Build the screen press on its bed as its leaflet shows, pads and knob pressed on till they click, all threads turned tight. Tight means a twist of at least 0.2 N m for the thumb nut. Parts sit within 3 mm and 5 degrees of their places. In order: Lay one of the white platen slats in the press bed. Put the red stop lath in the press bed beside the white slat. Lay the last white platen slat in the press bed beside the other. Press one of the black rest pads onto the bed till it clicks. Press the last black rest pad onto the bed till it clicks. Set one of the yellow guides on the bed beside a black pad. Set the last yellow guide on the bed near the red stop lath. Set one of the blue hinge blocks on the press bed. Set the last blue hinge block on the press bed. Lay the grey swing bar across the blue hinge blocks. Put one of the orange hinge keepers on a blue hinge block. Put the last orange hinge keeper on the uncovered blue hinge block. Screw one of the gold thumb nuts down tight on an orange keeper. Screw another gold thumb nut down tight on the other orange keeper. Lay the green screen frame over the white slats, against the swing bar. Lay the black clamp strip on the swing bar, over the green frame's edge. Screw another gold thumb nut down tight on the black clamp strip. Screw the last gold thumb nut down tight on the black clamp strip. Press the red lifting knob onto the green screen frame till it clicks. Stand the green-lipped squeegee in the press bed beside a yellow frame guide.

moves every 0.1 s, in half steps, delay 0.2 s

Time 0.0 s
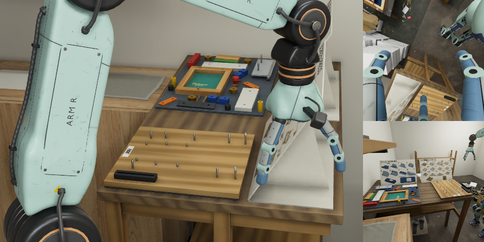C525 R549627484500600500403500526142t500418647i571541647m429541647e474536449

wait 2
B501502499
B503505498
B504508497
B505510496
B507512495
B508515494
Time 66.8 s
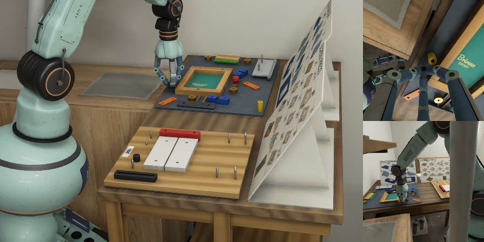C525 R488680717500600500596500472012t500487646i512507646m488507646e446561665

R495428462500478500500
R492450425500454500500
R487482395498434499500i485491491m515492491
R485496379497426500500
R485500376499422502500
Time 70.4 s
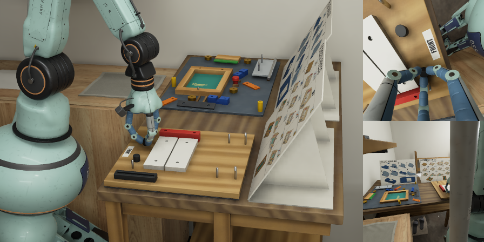C525 R475681613501600501460500591011t500488645i512507645m489507645e427550639

R500530500t500532476
R500530500i461477462
hold
hold
R500520500
R500512500
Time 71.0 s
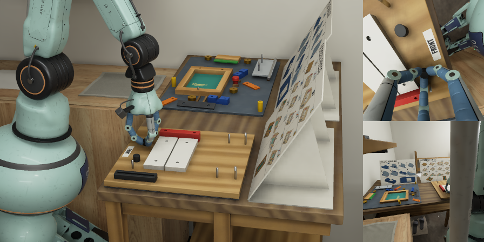C525 R475681613501600500460500591010t500489644i512508644m489507644e428551639

R500504500
R500498500
hold
R500500500
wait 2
Rt500528481i465479469m534480470
Rt500523486i470482477m528483478
R500496500t500517490i476486484m522486484
R500494500t500512494i483490490m516491491
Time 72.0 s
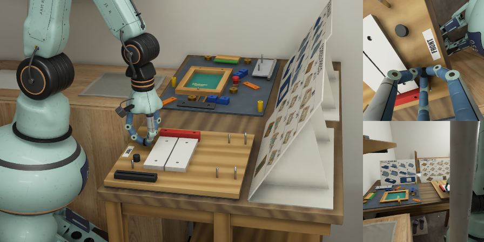C525 R475681613500600501460499591010t500488645i512507645m489507645e427550639

Rt500507497i489494495m509494495
Rt500505498i492495496m507496497
Rt500504498i493496497m506497497
Rt500504499i495497498m504497498
Rt500502499i496498498m503498498
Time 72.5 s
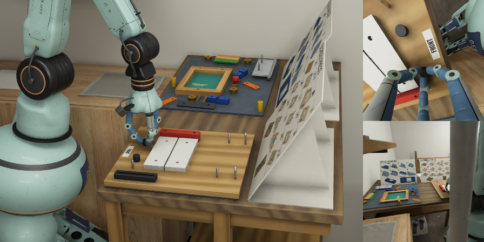C525 R475680613500600501460499591014t500486646i514508647m487508646e426550639

Rt500501499i498499499m501499499
Rt500499500i501500500m499500500
Rt500497500i502501500m498501500
Rt500496500i503502500m497502500
hold
Rt500497500
Rm499501500
Rm499500500
Rt500499500
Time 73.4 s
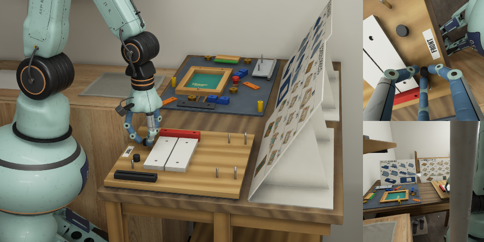C525 R475680613500600501460499591024t500480646i517510647m483510646e426550639

Rm499500500
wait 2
R500484500
R502464501
R510444507500496500500
R523434516500492500500
R552454537500484500500
R581480558500474500500
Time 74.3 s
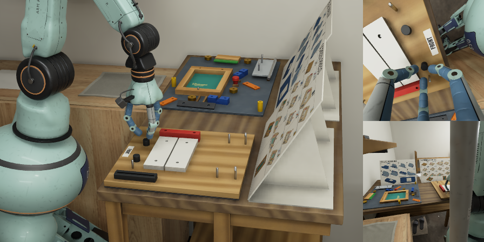C525 R477671614501600501458500591024t500480646i517510647m483510646e418549643

R596494568500468500500
R598500570500468500500
R597502571500468500500
R597502571503468500500
R598502570503468500500
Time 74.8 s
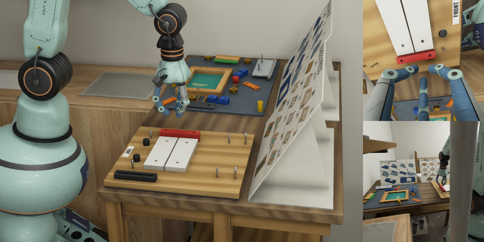C525 R497666628500600500439500579024t500480646i517510647m483510646e428551640

R598502570501468498500
R597502571501468498500
R596502568501468498500
R596502568501468498500
R596502568501468498500
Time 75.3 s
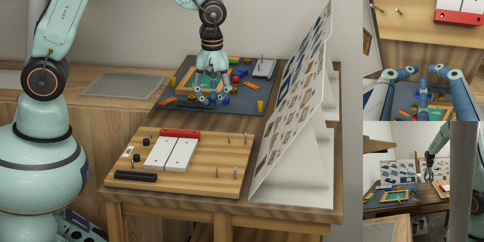C525 R523666647499600500418500557024t500480646i517510647m483510646e449558642

R596502568501468498500
R593506566501470498500
R578520556501476498500
R557534541501482498500
R531540522501488498500
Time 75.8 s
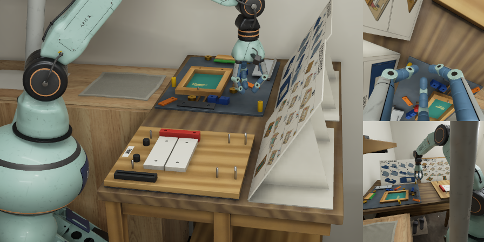C525 R551667667499600500404499528024t500480646i517510647m483510646e473577651

R511536508
R502520501
R500506500
hold
hold
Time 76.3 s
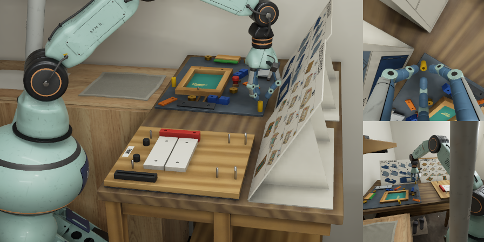C525 R557675672500600500402500521024t500480646i517510647m483510646e478582653

R501510498
R501522498
R500528500
R498528499
R498518499
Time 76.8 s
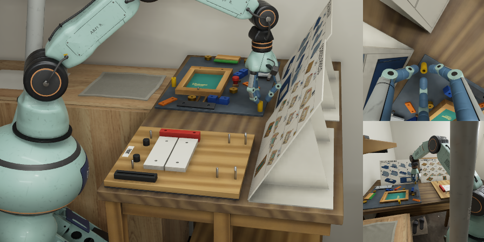C525 R557678672500600500402500521024t500480646i517510647m483510646e479583653

R500506500
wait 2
Rt500504500i495497500m504498500
hold
Rt500504500m504498500
Rt500504500i495497499m504498500
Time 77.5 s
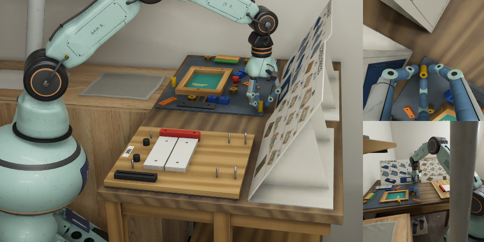C525 R557681672500600500402500521021t500482646i515509647m484509646e479584653

Rt500504500i495497499m504498500
Rt500505500i498498500m504497500
Rt500504498i494497497m505497497
Rt500508495i488493493m511493493
Rt500512493i483490489m516491489
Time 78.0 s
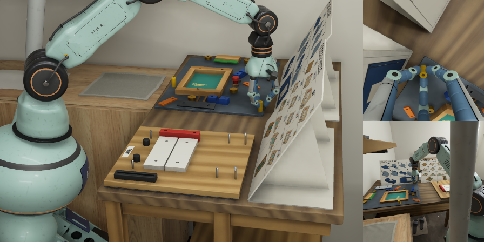C525 R557681671500600500402500521012t500486647i512507647m487507647e479584653

hold
Ri484492490
Rm514491491
hold
R500498500
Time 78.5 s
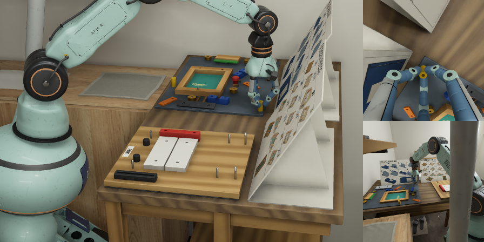C525 R557681671500600500402500521010t500487646i511505646m489507646e479584653

R500490500
R500478500
R500466500
R498454499500502500500i484494491
R490438490500510500500
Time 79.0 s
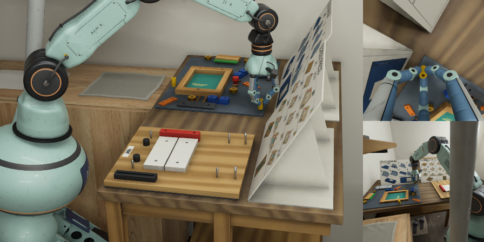C525 R557678671500600500402500521010t500487646i511505646m489507646e478583653

R479428478500524500500
R458450455502550501500
R438480436502574501500
R429496427499584502500
R427498426499588502500
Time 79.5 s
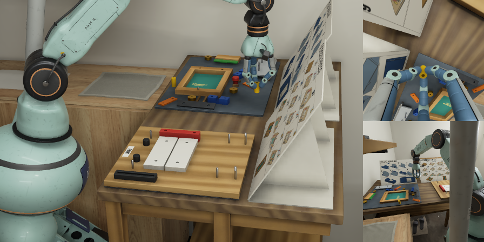C525 R550663664500600501412500547010t500487646i511505646m488507646e467571648

R427500426500588500500
R426500425499588502500i484495491
R427500426499586502500
R428500425499588502500
R427500423499588502500
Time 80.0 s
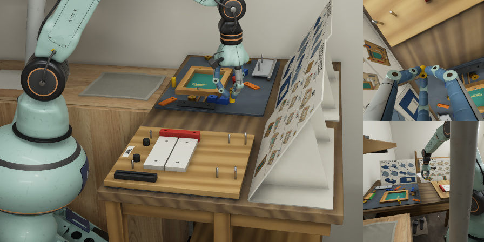C525 R532663646501600501468500595010t500487646i510505646m488507646e454561642

R427500426499586502500
R427500426500588500500
R428500425500588500500
R428500425499586502500
R426500425500586503500
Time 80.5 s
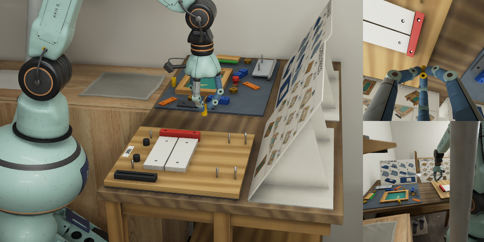C525 R510663623501600501556499583010t500487646i510506646m488507646e436553638

R429500427499586502500
R428500425499588502500
R428500425499586502500
R427500423499586502500
R429500427499586502500
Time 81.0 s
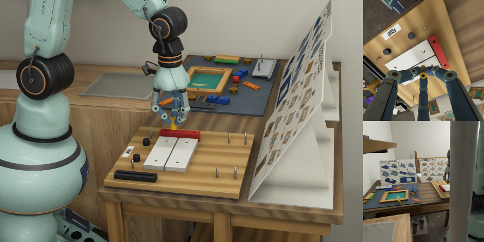C525 R490663603501600501599499514010t500487646i510506646m488507646e427550638

R431500429499584502500
R439510437499574502500
R451520448499560502500
R472528468499536502500
R488532486499514502500
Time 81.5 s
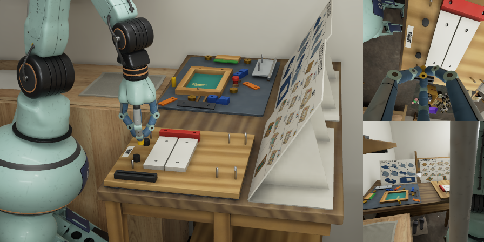C525 R471665584501600501581500442010t500487646i510506646m488507646e426550637

R498522496
hold
hold
hold
R502506501
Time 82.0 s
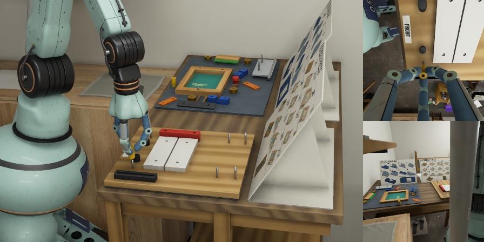C525 R469670581500600500574500433010t500487646i510506646m488507646e429551634

R500512503501500498500
R500514503
R502512501
R500516500
R500522500
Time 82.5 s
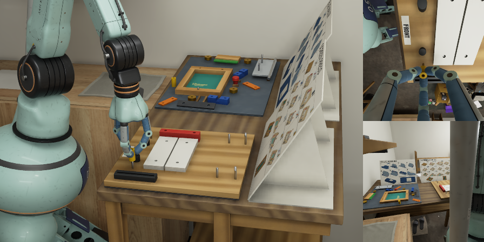C525 R469673582501600501574500433010t500487646i510506646m488507646e430551633

R500524500
R500522500
R500512500i483495491m515490491
R500504500
hold
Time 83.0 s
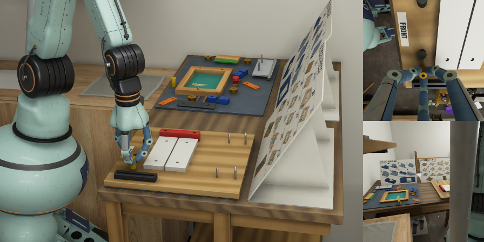C525 R469678581501600501574500433010t500487646i510506646m488507646e433552630

hold
Rt500505497i492497496m508496496
Rt500500501i500499500m501500500
Rt500498500i502500500m499501500
Rt500496500i504502500m497502500
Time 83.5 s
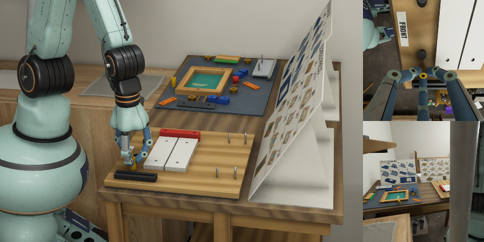C525 R469678582501600501574500433011t500486646i510507646m487507646e433552630

hold
hold
Rt500499500i503501500m499501500
Rt500499500i503501500
Rt500498500m499501500
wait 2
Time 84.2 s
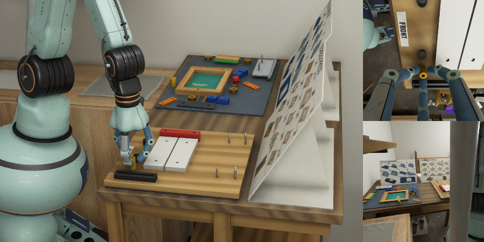C525 R469678582501600501574500433022t500481646i516510646m483509646e433552630

hold
R500482500i501500500
R500464503m500501500
R502460518500492500500
R507466539500480500500
R513478575500462500500
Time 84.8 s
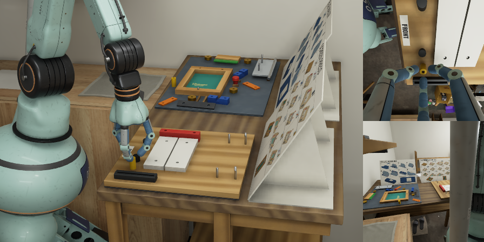C525 R469673582501600501575500433023t500481646i517510646m483510646e431552632

R515492606500446500500
R517500620500438500500
R518502623500436500500
R518502623502436501500
R518504623503438500500
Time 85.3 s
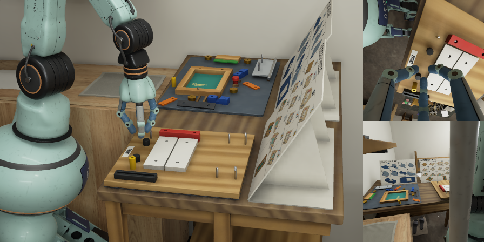C525 R473669610501600499597499477023t500481646i517510646m483510646e417549644

R518504623503438500500
R518504623503438500500
R520504624503436500500
R520504624503436500500
R518504626502438501500
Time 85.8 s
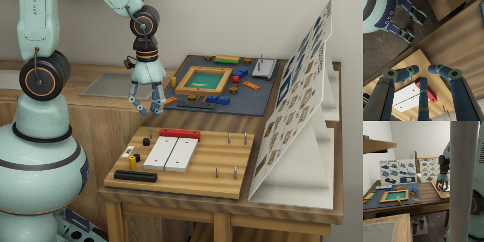C525 R478670643501600499594500535024t500481646i517510646m483510646e414548640

R518506626502438501500
R518506623503438500500
R520504624503436500500
R518504623503438500500
R518506623502438501500
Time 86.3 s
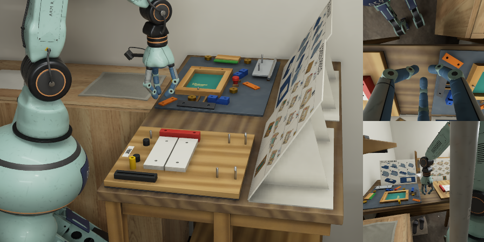C525 R483671674500600499563500578024t500481646i517510646m483510646e424550641

R520506624502438501500
R521504626502436501500
R518504623503438500500
R517506618503442500500
R513506595502452501500
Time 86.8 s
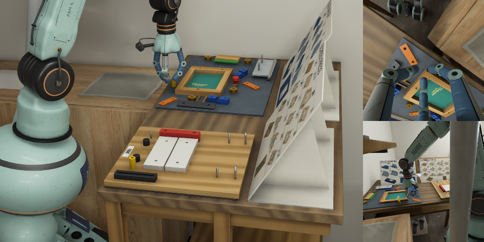C525 R488672710500600499503501600024t500481646i517510646m483510646e441557659

R510504566502466501500
R506510533503482500500
R502516511
R502512501
hold
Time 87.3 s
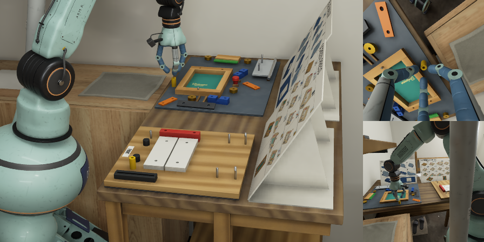C525 R490674726500600500476500597024t500481646i517510646m483510646e447563668

hold
hold
R500512500
R499522502
R499528502
R498526499
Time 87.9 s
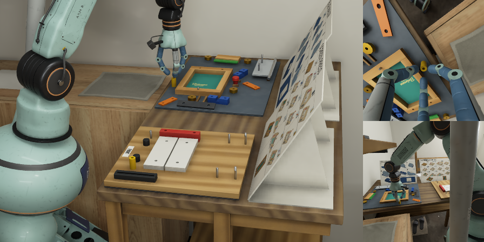C525 R490676726500600500476500597024t500481646i517510646m483510646e447563669

R501516498
R500506500
hold
hold
Rt500504500i496498500m504497500
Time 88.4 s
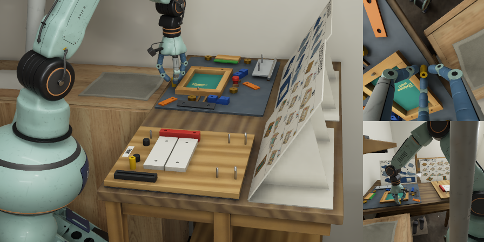C525 R490681726500600500476500597024t500481646i517510646m483510646e449565671

hold
Ri496498500m504497500
Rt500504501i496498500m504497500
Ri496498500m504498500
Rt500502500i496497500m502499500
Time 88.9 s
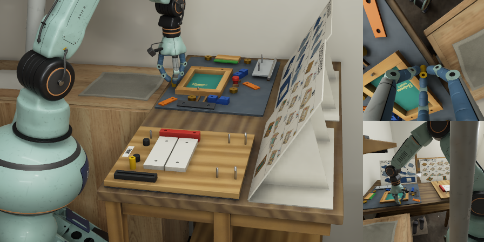C525 R490681726500600500476500597015t500484646i513508646m487507647e449565671

Rt500503498i496497498m505497497
R500500500t500508495i490494493m511494493
Rt500511494i486492491m515492491
Rt500509496i489494494m511494494
Ri490494494
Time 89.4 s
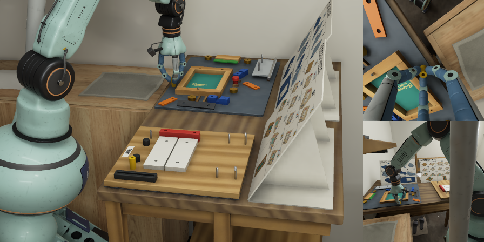C525 R490681726500600500476500597010t500486646i511507646m489506646e449565671

Rm510493494
hold
hold
R500488500
R500476500
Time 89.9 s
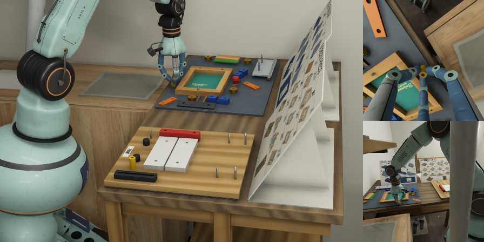C525 R490681726500600500476500597010t500486646i511507646m489506646e449565671

R500464497
R500458493
R496470470500498500500
R493488444i491493495m509493495
R490494414499496502500
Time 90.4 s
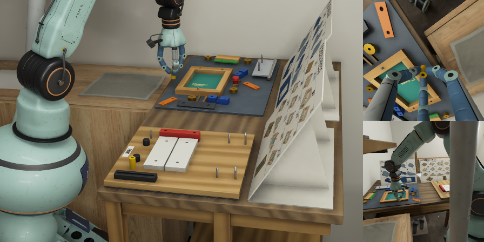C525 R490672723500600501476500597010t500486646i511507646m489506646e445561666

R488492393499494502500
R486492382500494500500t500510495i490493494m511493494
R485492376498494499500t500511494i489492493m512492492
R485492376497494500500t500512493i487491491m514491491
R486492375497494500500t500513493i486491491m514490491
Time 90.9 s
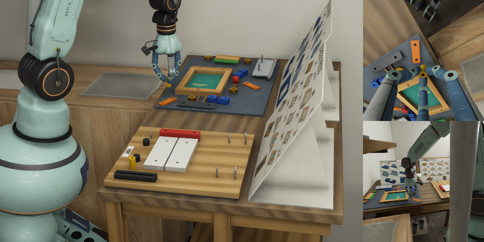C525 R487671698500600501472499596010t500486646i511507646m489506646e438555653

R484496374497494500500
R483498375497494500500i487491492
R484500374497494500500
R486500375497494500500
R488500376497494500500
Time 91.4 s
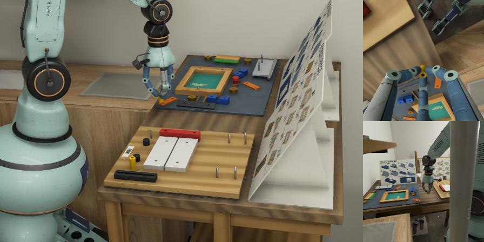C525 R482669663500600501466499594010t500486646i511506646m489506646e422550640

R486500375497494500500
R487500387497494500500
R489500401497494500500
R492502428
R496502453497498500500
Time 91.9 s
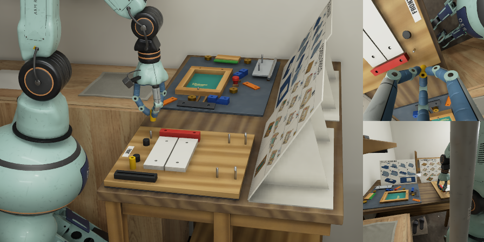C525 R478669629500600501460499592010t500486646i511506646m489506646e415549642

R500500476
hold
hold
hold
R499508502497500498500
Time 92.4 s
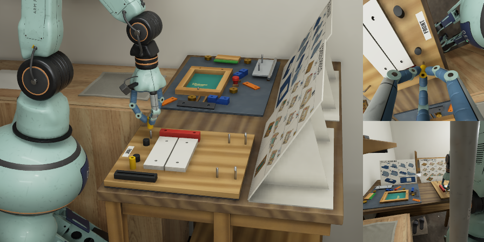C525 R478670622500600500460500592010t500486646i511506646m489506646e416549643

R500514503498500496500i488490492m513490491
R500514503500500497500
R500512500
R500516500
R500522500
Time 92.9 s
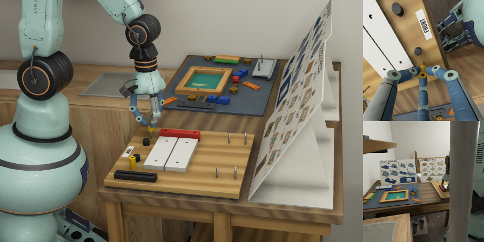C525 R478672623502600499459502591010t500486646i511506646m489506646e417549642

R500524500
R500522500
R500514500
hold
hold
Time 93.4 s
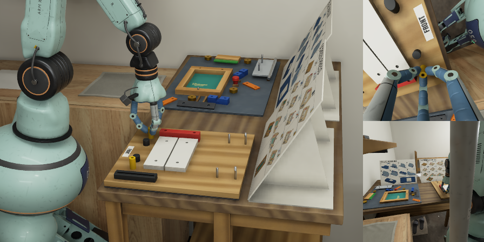C525 R478678623502600499460502591010t500486646i511506646m489506646e422549641

Rt500510495i491492494m510492494
Rt500503498i497497498m503497498
Rt500499500i501501500m499501500
Rt500497500i503502500m497502500
Rt500497500i503502500m497502500
hold
Ri502501500m497501500
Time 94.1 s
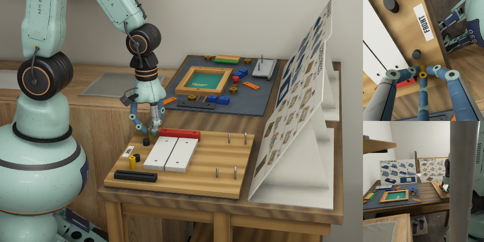C525 R478678623502600499460502591016t500483646i514508646m487507646e422550641

Rt500499500i502501500m498501500
Rm498501500
Ri501501501m499501501
Ri501501501
Rt500499500
hold
R500498500
R500482500
R500466500
R500460500
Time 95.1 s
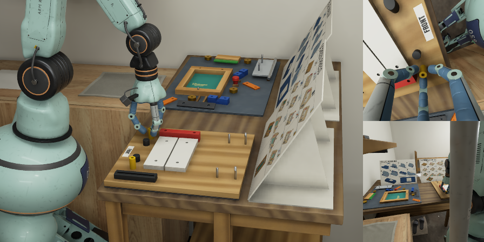C525 R478676623502600499460502591023t500481646i517510647m483509647e420549641

R500464500
R500480500
hold
hold
R500500500
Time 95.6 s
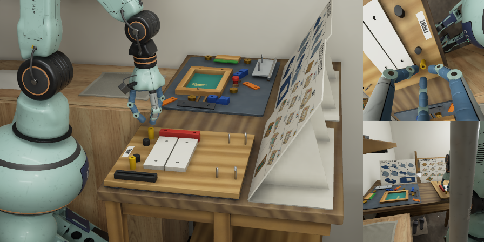C525 R478669623502600499460502591023t500481646i517510647m483509647e414549643

R500498500
R500490500e497492500
R502476501e498478499
R503462500e498464499
R503452500e494458501
R503450500e492458501
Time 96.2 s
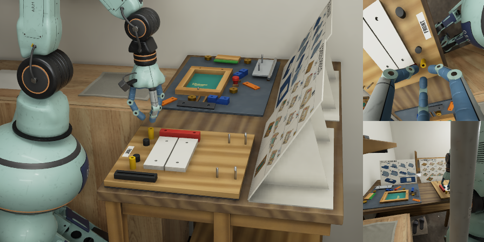C525 R478666623502600499460502591023t500481646i517510647m483509647e414547643

R502456501e496460499
R500460500500500500500e500458500
R500462500e503456500
R503460500e504454498
R502464501500500500500e507456497
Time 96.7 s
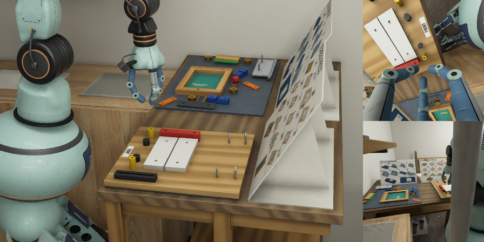C525 R478652623502600499460502591023t500481646i517510647m483509647e413533643

R497470500e510454497
R496482499e516458494
hold
R498502499
R493502500
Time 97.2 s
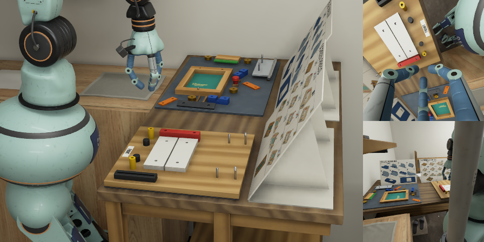C525 R478644623503600499460502591023t500481646i517510647m483509647e416522642

hold
hold
B500500502
B504501511
B510502526
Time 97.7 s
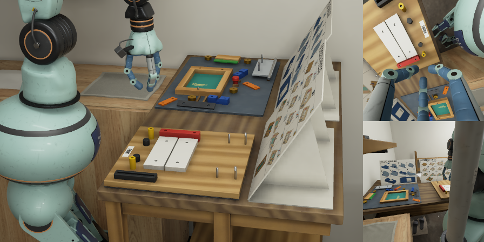C525 R478645623502600499460502591023t500481646i517510647m483509647e415523642

B515504542
B520505555
B523506564
B524506568
B523507566
